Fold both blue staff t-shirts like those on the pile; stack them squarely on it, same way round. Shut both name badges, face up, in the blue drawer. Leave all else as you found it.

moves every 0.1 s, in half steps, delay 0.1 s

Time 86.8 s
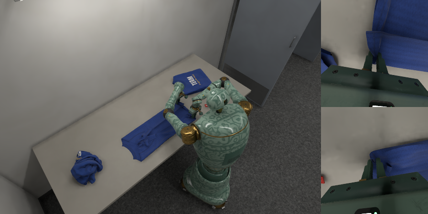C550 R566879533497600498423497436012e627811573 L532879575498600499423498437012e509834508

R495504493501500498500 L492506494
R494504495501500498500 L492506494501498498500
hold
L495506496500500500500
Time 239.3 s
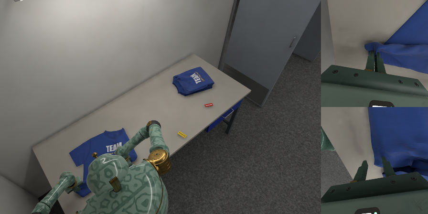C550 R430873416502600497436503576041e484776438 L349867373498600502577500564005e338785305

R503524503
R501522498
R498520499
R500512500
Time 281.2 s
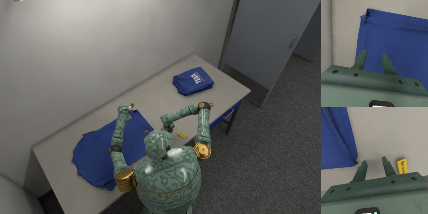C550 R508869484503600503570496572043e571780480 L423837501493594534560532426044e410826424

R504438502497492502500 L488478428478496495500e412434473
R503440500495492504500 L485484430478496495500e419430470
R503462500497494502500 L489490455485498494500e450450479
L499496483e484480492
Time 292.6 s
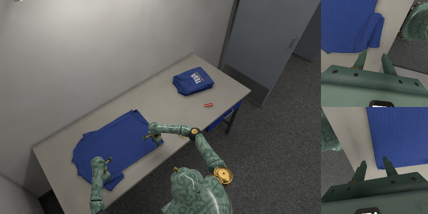C550 R485862460500600500436500577046e553797437 L403847383500600500572500430044e413812314

R531522534500504500500 L516568501500494500500
R527524527500504500500 L513568498500494500500
R522526523500504500500 L511564497500494500500
R519530520 L510564498500496500500
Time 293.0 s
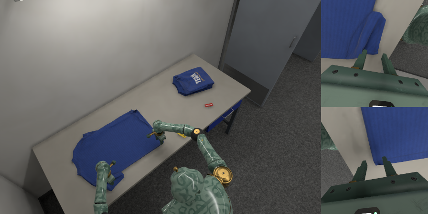C550 R491868467500600500438500579045e556800438 L405862383500600500575500434044e415821312

R516534515500502500500 L508564500500498500500e517544496
R513534512 L506560500e518540495
R509534508500502500500 L504552498501498501500e515532495
R503532503 L503540497
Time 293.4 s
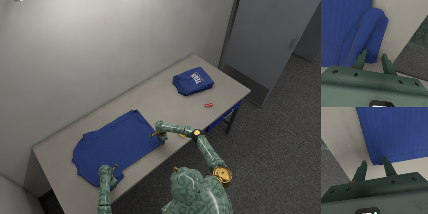C550 R493875470500600499440501580045e556804438 L407875383500600500576500435044e418829312

R501528499 L501528499
R500514500 L500514500
hold
hold
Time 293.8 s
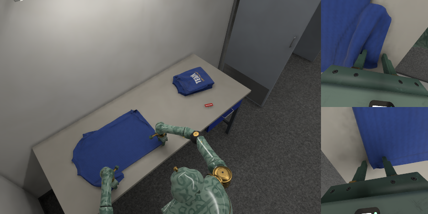C550 R493879470500600499440500580045e555807437 L407879383500600500576500435044e419831312

R501500499
hold
hold
R500502500 L501502499
R500504500
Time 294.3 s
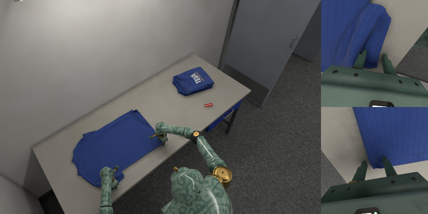C550 R493879470500600500440500580045e556807437 L407879383499600500576500435044e419831311

hold
L500502500
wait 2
R499502501500500500493 L499502501499500499495
R499502504500500500488 L497502503499500499489
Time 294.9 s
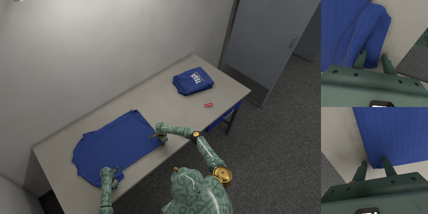C550 R493879470500600500440500580045e555807437 L407879383500600500576500435042e419831312

R496504504 L494502503
R496502504500500500493 L494502503500500500494
R496502504 L495502506
R496502504500500500494 L496502504500500500494
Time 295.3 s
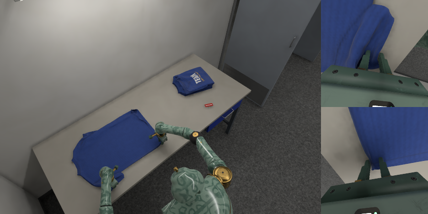C550 R493879471499600500440500580026e554807436 L405879384500600500576500435026e420831313

R496502504 L496502504
R496502504499500499494 L496502504500500500494
R495502506 L495502506
R496502504500500500495 L496502504499500499496
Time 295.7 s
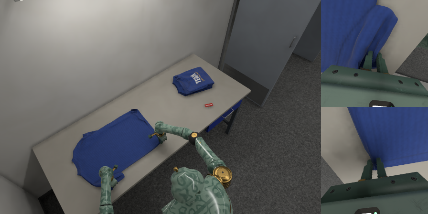C550 R492879472500600499440500580014e551808435 L404879385500600500576500435014e420831314

R497502506 L496502504
R497502506501500499497 L496502504500500500497
R496502507 L493502505
R496502504500500500500 L493502505
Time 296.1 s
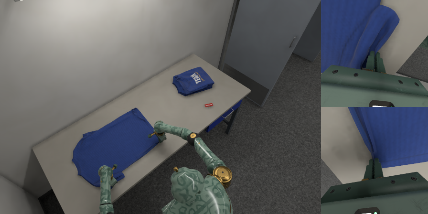C550 R491879473500600500440500580004e549808434 L403879386500600500576500435004e420831315

hold
hold
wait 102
R500496500 L503492497500502500500
R500490500 L505482494500504500500
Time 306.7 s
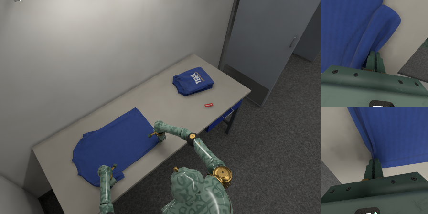C550 R491879474500600500440500580004e549808434 L403879386500600500576500435004e420830315

R500486500 L508478491
R501486499 L512482487500504500500
R503488497 L515486484500504500500
R503492497 L518490484500506500500
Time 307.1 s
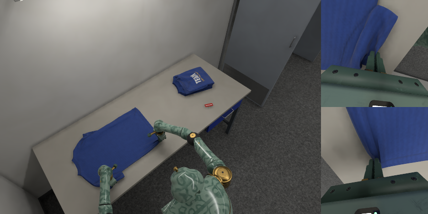C550 R491877474500600500440500580003e550807435 L405875384500600500574500433004e418829312

R503492497 L520492481500506500500
R503492497 L523494478499506499500
R504494498 L526496475499506499500
R503496497 L528498475501506499500
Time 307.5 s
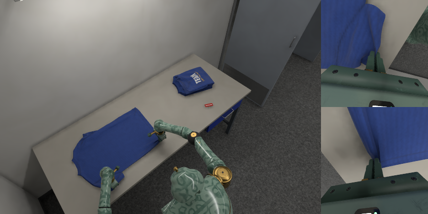C550 R491876473500600500440500580003e551806435 L409874379500600500571500430004e417829307

L519498482
R501498499
hold
hold
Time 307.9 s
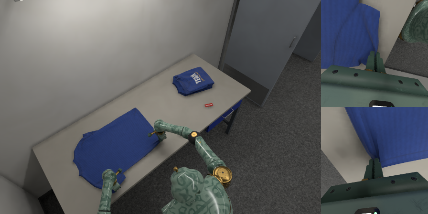C550 R491875473500600500440500580003e552806436 L412874377500600501570500428004e416829304

hold
hold
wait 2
R512498487 L513498482500502500500
R524498473e542484519 L528498466
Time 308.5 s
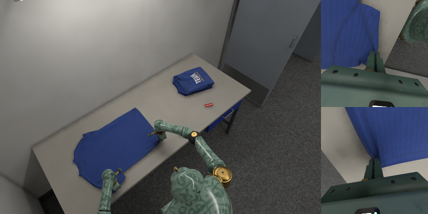C550 R491875473500600500440500580003e554805436 L413874376500600500570500428004e416829303

R531496469 L535496459500502500500
R530496467 L535496459499502499500
R528496469 L532496462499502499500
R527498468 L531496463499502499500e498500469
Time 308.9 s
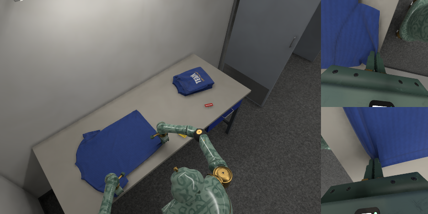C550 R497875466500600500440500580003e564802440 L420873368500600500568500427004e415828295

R528498466 L532498462500504500500
R531496466 L531498463
R530496467 L528496463499502499500
R530496467 L529496465499502499500
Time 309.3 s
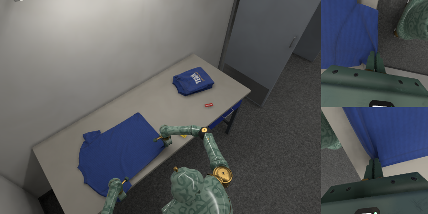C550 R503874459499600500440500580003e572801442 L426873360500600501567501426004e414828288

R528498466 L529496465
R529498465 L528496463500502500500
R529498465 L527496465499504499500
R529496465 L528498466
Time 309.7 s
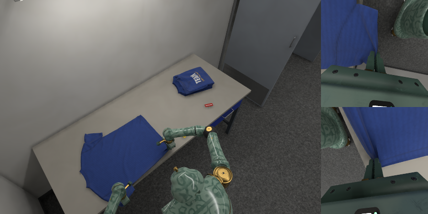C550 R509874452500600500440500580003e580799442 L432872352500600500566501425004e414826282

R529496465 L527498468
R528496466 L524496468500502500500
R517498478 L515496478
hold
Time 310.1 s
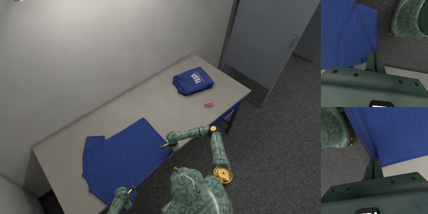C550 R515874444499600500440500580003e585799442 L437872346500600500564500423004e414824277

hold
hold
hold
hold
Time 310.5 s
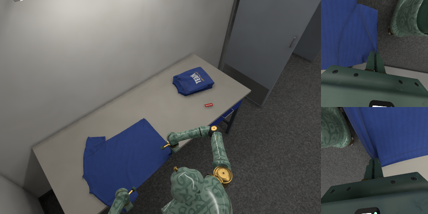C550 R515874444500600500440500580003e585799442 L438872345500600500564500424004e414824277

L500500500
hold
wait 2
R499486504 L495472509500502500500
R495474509 L488446516
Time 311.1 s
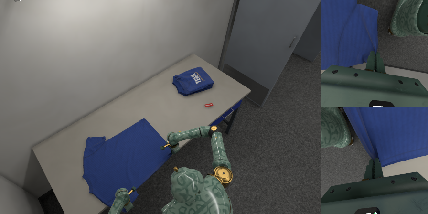C550 R515874444500600500440500580003e585798442 L437871346500600500564500423004e414823278

R492472512 L483442522500502500500
R491478513 L480450525500502500500
R489482515 L477456528
R489484515 L477462531500502500500e493490531
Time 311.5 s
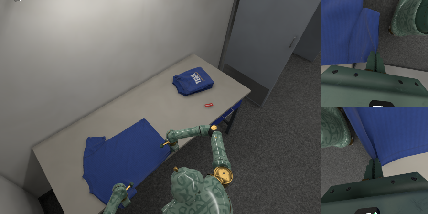C550 R513868447500600500440500580003e583796442 L433859351500600500563500423004e411817284

R488488516 L473466535e495494536
R487490518e483490501 L471470538499502501500
R485490519 L468476541
R487492518 L468482541501502501500
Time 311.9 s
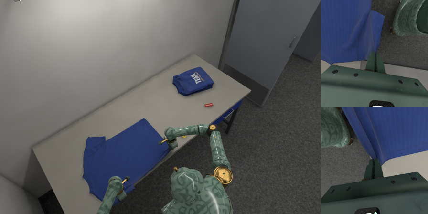C550 R510866451500600500440500580003e580794443 L428852359500600499562499422004e410816292

R492498509 L479490527
R497500503
hold
hold
